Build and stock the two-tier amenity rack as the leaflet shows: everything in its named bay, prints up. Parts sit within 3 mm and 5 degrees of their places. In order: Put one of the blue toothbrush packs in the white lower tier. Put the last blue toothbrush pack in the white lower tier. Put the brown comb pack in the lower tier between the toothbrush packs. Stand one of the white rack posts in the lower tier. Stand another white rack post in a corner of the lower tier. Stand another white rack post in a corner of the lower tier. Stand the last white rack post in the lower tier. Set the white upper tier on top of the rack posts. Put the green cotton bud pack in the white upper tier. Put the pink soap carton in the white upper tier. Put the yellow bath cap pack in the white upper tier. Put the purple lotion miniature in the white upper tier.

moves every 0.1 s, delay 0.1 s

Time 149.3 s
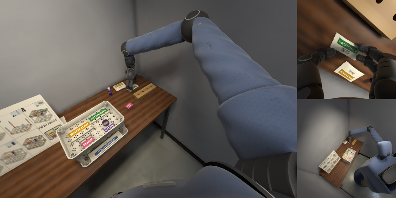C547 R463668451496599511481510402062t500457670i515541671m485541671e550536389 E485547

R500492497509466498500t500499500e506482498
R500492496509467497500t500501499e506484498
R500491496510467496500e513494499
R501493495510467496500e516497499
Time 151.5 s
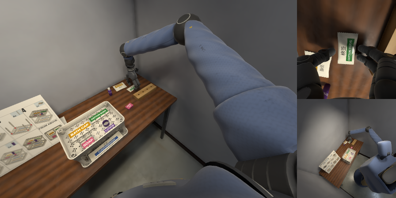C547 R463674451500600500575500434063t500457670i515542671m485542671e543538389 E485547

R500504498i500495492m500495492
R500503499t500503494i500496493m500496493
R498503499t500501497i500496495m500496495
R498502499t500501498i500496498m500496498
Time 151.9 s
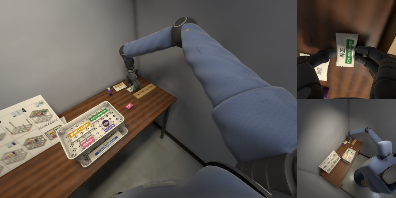C547 R463676452501600500575499434050t500462662i515535661m485535661e540541389 E485547

R499502498t500502497i500496499m500496499
R500501499t500501501i500499500m500499500
R500502499t500500504
R500504499t500502504i500498499m500499499
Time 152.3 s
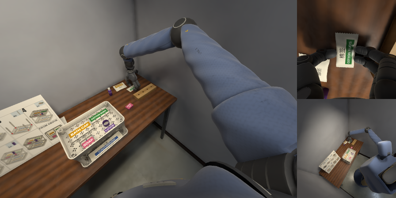C547 R463677452501600500575499434048t500462660i515532660m485532660e540542389 E485547

R500505498m500498499
hold
Rt500502501
hold
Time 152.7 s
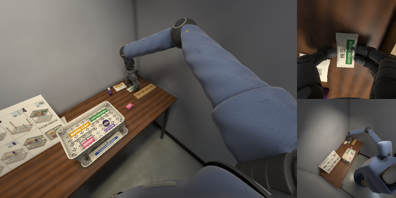C547 R462677452500600500575500434047t500463662i515532660m485533659e540542390 E485547

hold
R501501498
R501498498
R500497498
R500496498
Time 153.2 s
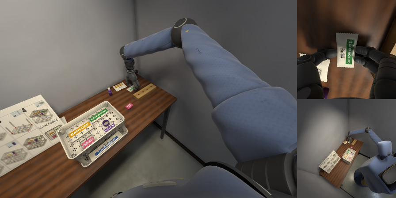C547 R463677452500600500575500434047t500463662i515532659m485532659e540542389 E485547

R500494498t500504497i500497500m500497500
R500491498
R499482496502501501500
R498472493504501502500
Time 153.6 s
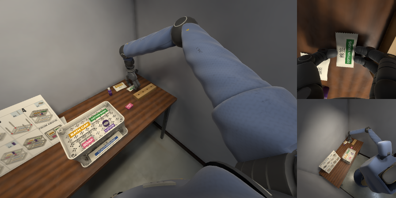C547 R463675452501600500575499434045t500464662i515531660m485532660e540541389 E485547

R496459486509500505500e533470498
R493450477514500507500
R491448469517501509500
R489451463517501510500
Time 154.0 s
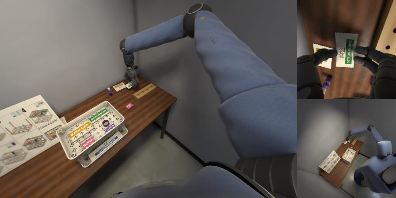C547 R461660447494599513574513434045t500464661i515531660m485532660e554528388 E485547

R486457459513500508500
R484462456508500506500
R481468454e503482495
R481471452499500502500e496481495
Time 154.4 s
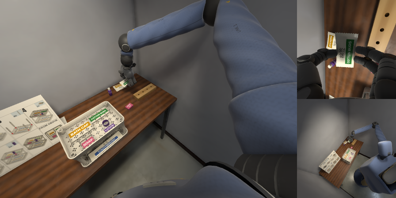C547 R455642431483593532571534438045t500464661i515531660m485532660e567517386 E485547

R481474449497500502500e493482495
R481477447497500502500
R481481446497500501500
R480484446496500501500
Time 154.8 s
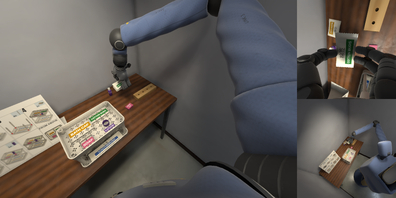C547 R448631411480593531570536438045t500464661i515531660m485532660e565509383 E485547

R479487446496500501500e482492498
R480490445496500501500e479490497
R479492444496500501500e477493498
R479494444496500501500e475497499
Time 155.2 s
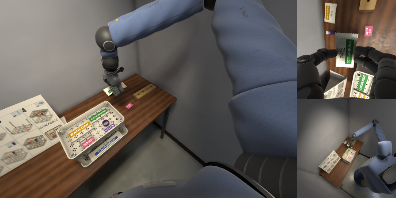C547 R440626389478594527569535436045t500464661i515531660m485532660e557504382 E485547

R479497445496500500500e471499499
R480500445496500500500e467499497
R480503446
R482504451
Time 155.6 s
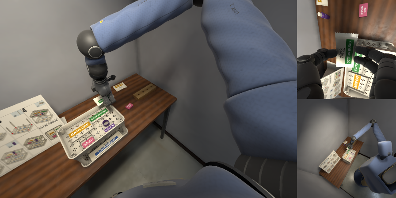C547 R433624369477595523568532434045t500464661i515531660m485532660e545501381 E485547

R486504462500500500500
R491503475
R496502487
hold
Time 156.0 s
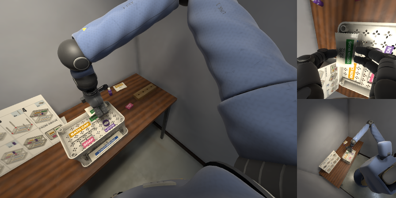C547 R427626350477595523568532434045t500464661i515531660m485532660e532501379 E485547

hold
hold
hold
hold
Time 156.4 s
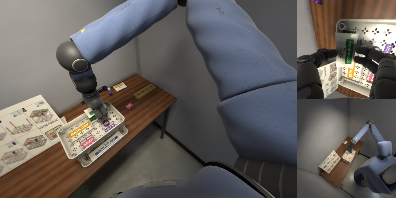C547 R426627349477595522568532434045t500464661i515531660m485532660e531501379 E485547

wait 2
R499504499501500501500
R499510499502501501500
R499512498
R499511498501500501500
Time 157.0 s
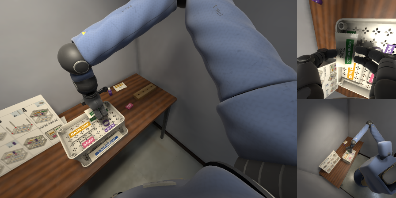C547 R426629349476594523567533434045t500464661i515531660m485532660e530503379 E485547

R499510498e500508503
R500509499t500502499i500498500
R500503499t500501500i500499500m500499500
R499498499t500499501i500501500m500501500
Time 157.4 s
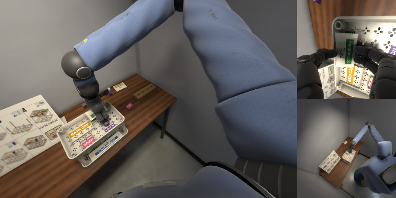C547 R426633349475594524567534434045t500464661i515531660m485532660e529505380 E485547

R499495499t500498503i500503500m500503500
R499496499t500496506i500504502m500504502
R500497498t500498504i500506506m500506506
Rt500499500
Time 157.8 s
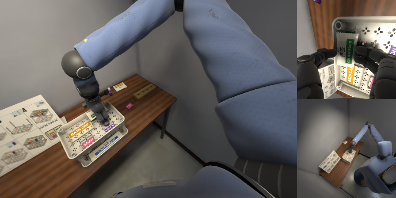C547 R426633349475594524567534434050t500462664i515534661m485534660e529505380 E485547

hold
R499499499i500501501
hold
hold
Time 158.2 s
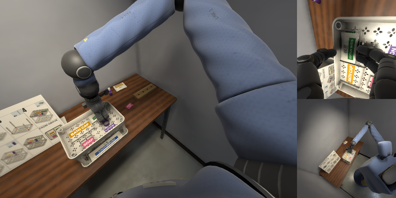C547 R426632349475594524567534434055t500461665i515538666m485538666e530505380 E485547

Rt500499500
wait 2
R499489499
R500479500499502500500
R504473504495511500500
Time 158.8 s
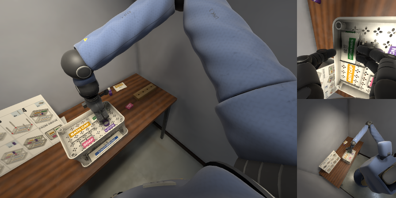C547 R426631349475594524567534434056t500460664i515538666m485538666e530504379 E485547

R508474510491521500500
R511481516488527500500e523496502
R513491519488528500500
R512498517490523500500
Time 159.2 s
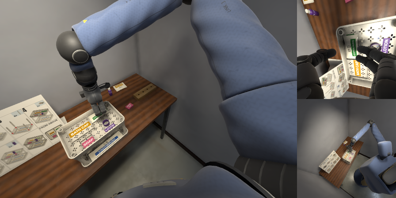C547 R430621353481596519548526416056t500460664i515538666m485538666e537500379 E485547

R510500512494516499500
R505500506497507499500
hold
hold
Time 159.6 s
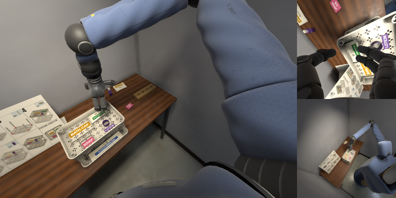C547 R434621359485598513526517405056t500460664i515538666m485538666e543502381 E485547

R499499498501500500500
hold
R500499499
hold
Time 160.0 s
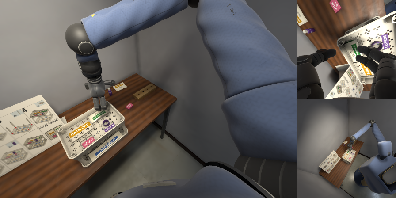C547 R434621359485598513526517405056t500460664i515538666m485538666e543502381 E485547

hold
Rt500498502i500502502m500502502
Rt500486510i500514509m500514509
Rt500467514i500533513m500533513
Rt500458511i500539511m500539511
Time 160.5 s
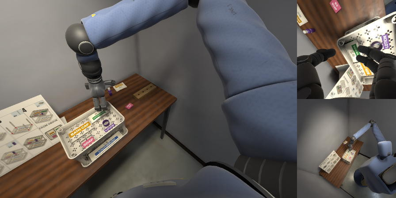C547 R434621359485598513526517405059t500459665i515540667m485540667e543502381 E485547

Rt500464503i500534504m500534504
Ri500518500m500518500
Rt500491498i500512498m500512498
Rt500495499i500506499m500506499
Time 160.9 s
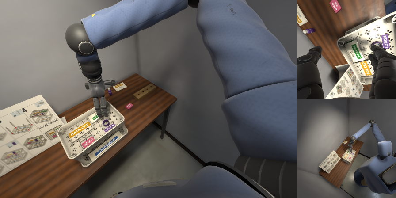C547 R434621359485598513526517405150t500412677i515585679m485585679e543502381 E485547

Rt500497499
Rt500503500i500497500m500497500
R504496505500502500500t500512500i500488500m500488500
R511493513499505500500t500512500
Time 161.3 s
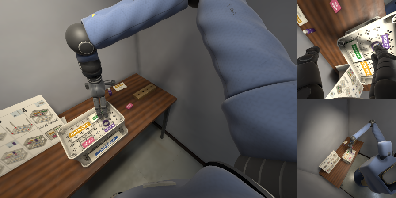C547 R434621359485598513526517405152t500408677i515590678m485590678e543502381 E485547

R521490523499509500500t500511499i500489499m500489499
R529489531500513501500t500508500i500489500m500489500e539499501
R533494535501517504500t500507500i500489500m500489500e545503501
R534501535503521506500t500506500i500488500m500488500e546509502
